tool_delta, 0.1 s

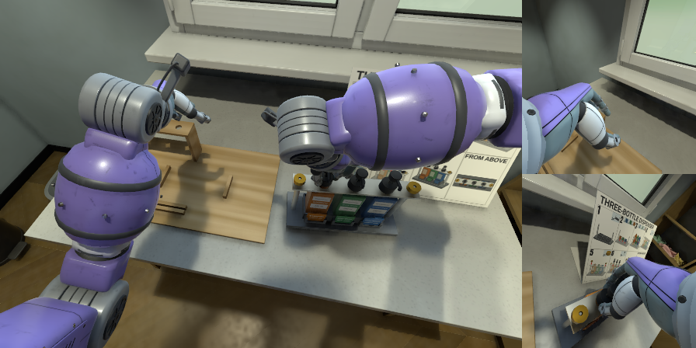R 136 410 288, 0 100 1, 85 0 52, 24, tips 16 27 124, 24 67 125, 6 66 125, -10 43 56. L -133 331 399, 47 78 42, 67 0 -74, 26, tips 15 -19 124, 15 -76 126, 6 -44 74, -10 -41 66. Base. Head 3 54. Camera 574, 0 81 58, 100 0 0

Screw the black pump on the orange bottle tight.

R500500500500499498485t501509498i499495499m500497499r500500500 L500500500500500500501t500500500i500500500m500500500r500500499 E500499
